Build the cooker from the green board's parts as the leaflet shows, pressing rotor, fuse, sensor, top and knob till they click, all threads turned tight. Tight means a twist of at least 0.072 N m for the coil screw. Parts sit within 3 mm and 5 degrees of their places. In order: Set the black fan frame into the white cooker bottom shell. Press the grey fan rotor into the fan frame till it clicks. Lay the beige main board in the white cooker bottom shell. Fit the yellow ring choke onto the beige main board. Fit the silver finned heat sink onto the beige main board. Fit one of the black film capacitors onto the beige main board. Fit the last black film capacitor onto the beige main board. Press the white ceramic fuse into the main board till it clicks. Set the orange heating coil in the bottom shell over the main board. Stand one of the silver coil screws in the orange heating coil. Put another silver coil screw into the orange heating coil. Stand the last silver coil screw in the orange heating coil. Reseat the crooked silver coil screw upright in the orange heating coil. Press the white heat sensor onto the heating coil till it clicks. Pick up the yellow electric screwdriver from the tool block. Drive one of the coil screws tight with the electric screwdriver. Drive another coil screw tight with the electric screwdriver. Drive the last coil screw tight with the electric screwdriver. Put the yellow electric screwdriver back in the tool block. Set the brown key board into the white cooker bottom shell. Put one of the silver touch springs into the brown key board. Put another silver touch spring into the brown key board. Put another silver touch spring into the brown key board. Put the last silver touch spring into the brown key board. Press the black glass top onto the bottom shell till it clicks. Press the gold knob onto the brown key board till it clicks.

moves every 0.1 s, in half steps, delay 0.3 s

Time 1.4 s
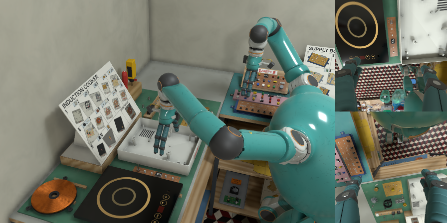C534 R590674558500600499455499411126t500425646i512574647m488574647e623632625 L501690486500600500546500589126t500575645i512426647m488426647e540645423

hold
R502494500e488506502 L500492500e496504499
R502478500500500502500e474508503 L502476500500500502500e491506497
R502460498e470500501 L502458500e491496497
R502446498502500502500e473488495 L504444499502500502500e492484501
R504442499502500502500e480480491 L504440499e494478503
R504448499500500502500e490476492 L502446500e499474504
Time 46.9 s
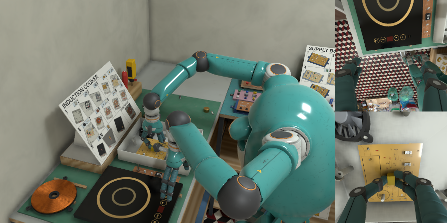C534 R484736528501600499596498471011t500486645i512514646m488513646e537655578 L508696439500600500548500587126t500575645i512426647m488426647e538640371

R500504500
hold
R500500500
hold
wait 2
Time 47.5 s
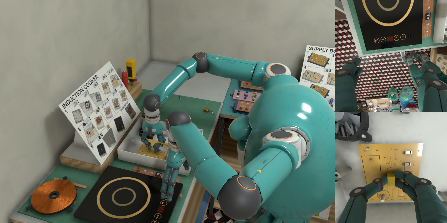C534 R484737528501600499596498471010t500486645i512514646m488513646e537655577 L508696439500600500548500587126t500575645i512426647m488426647e538640371

hold
hold
Rt500511495i500492497m500490496
Rt500505499i500496499m500496499
Rt500499500i500501500m500501500
Rt500498500i500502500m500502500
Rt500497500i500503500m500503500
Rt500496500i500504500m500504500
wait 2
R500498500
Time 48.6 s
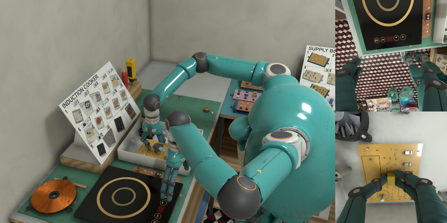C534 R484737528501600499596498471016t500483645i512516646m488516646e537655577 L508696439500600500548500587126t500575645i512426647m488426647e538640371

R500476500
R501444502
R501414509t500499500m500501500
R502402522i500501500
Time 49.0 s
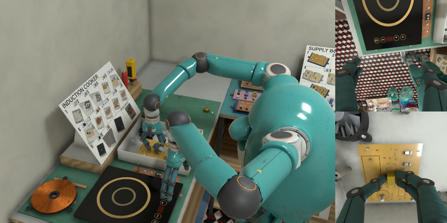C534 R484736528501600499596498471021t500480645i512519646m488519646e537655577 L508696439500600500548500587126t500575645i512426647m488426647e538640371

R500418557
R501446592502502499500m500501500
R502468612
R501478618501502502500
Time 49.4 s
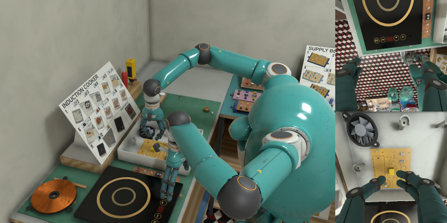C534 R484718531501600498596499471023t500479645i512519647m488519646e539647580 L508696439500600500548500587126t500575645i512426647m488426647e538640371

R502484619501502502500
R502484619503502501500
R501498615
R500522606501502502500
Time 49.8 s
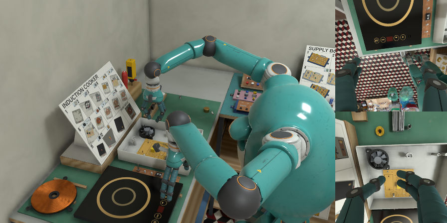C534 R484711555500600499595499470024t500479645i512520647m488520646e547643593 L508696439500600500548500587126t500575645i512426647m488426647e538640371

R501558573e514524522
R501586535
R498586508502500499500
R500574500
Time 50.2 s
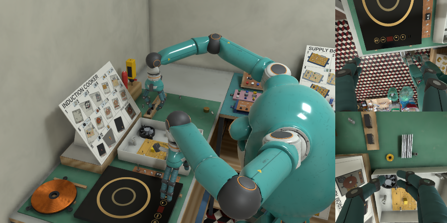C534 R484713579500600499595500468024t500479645i512520647m488520646e555644603 L508696439500600500548500587126t500575645i512426647m488426647e538640371

R499544498
R500522500
R500510500
hold
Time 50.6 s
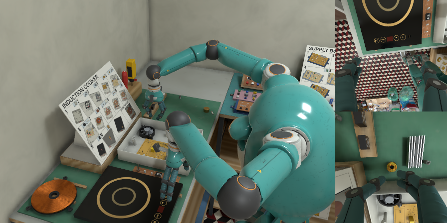C534 R484730581501600500595499469024t500479645i512520647m488520646e554652604 L508696439500600500548500587126t500575645i512426647m488426647e538640371

hold
R500502500
hold
R500500500
